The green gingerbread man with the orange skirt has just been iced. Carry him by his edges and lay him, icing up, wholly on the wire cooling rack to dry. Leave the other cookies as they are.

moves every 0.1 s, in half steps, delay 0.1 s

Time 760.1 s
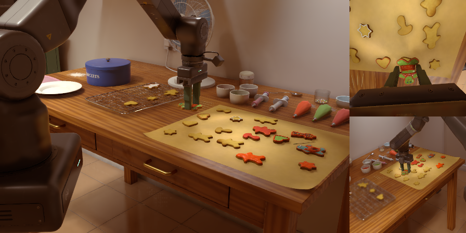C519 R514592534500600500448500415041e469466488

R428498575
R428498575
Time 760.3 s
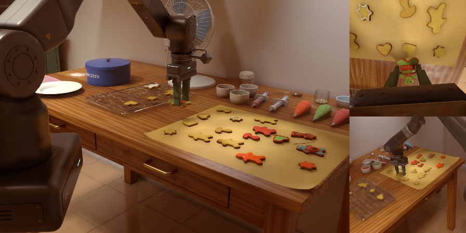C519 R505592544500600500448500415041e461468494

R428498575
R430498577
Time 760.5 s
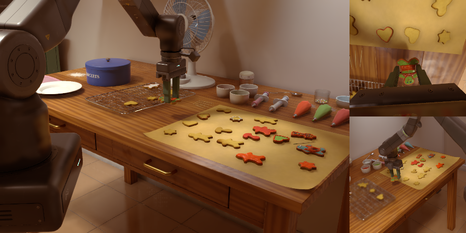C519 R497592553500600500448500415041e456469498

R428498575
R428498575
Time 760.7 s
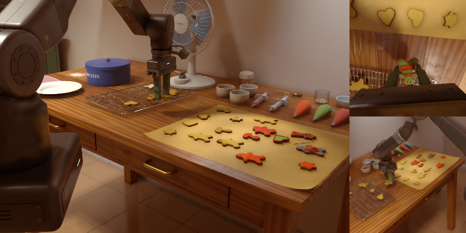C519 R491592559500600500448500415041e454471500

R428498575
R430500575
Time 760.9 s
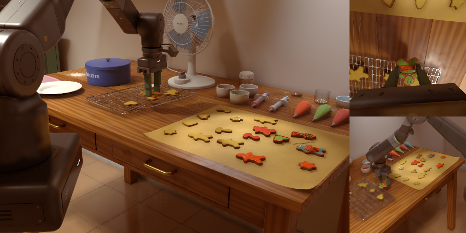C519 R483592568500600500448500415041e449473503

R430500575
R430502573
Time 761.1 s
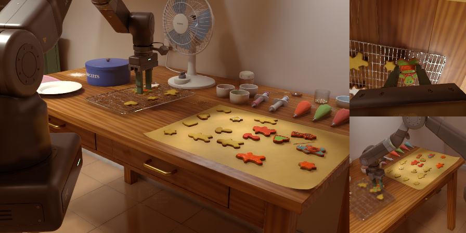C519 R473592578500600500448500415041e442479509

R438506566
R447510556
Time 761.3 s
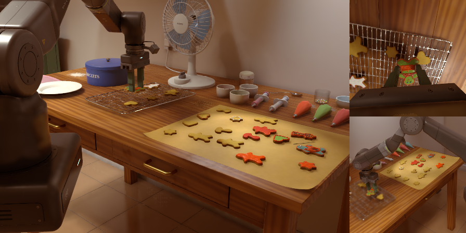C519 R468592584500600500448500415041e440482510

R462516540
R475518524
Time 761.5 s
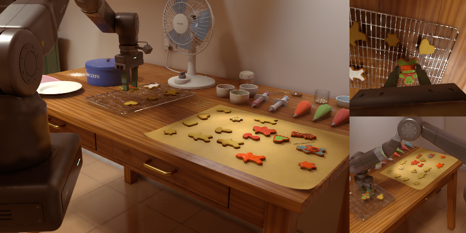C519 R461594591500600500448500415041e435489515

R488512510
hold
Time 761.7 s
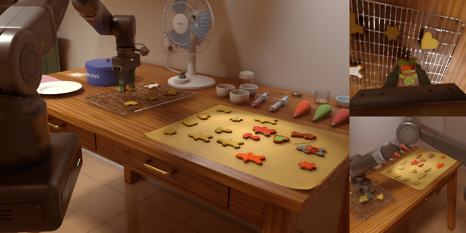C519 R460596592500600500448500415041e435490515

hold
hold
hold
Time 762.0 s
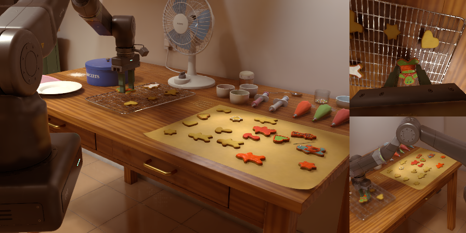C519 R460596592500600500448500415041e435491516

hold
R502498498
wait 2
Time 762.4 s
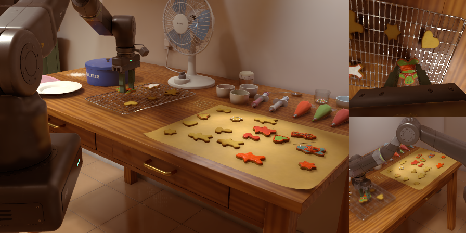C519 R460596592500600500448500415041e435491516

hold
R501510496
R501520496
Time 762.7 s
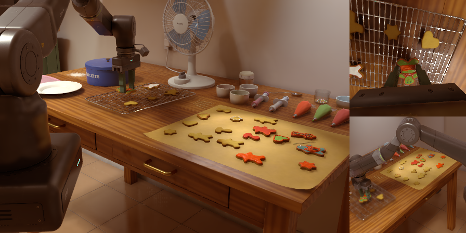C519 R460597592500600500448500415041e435491516

R500522498
R500516500
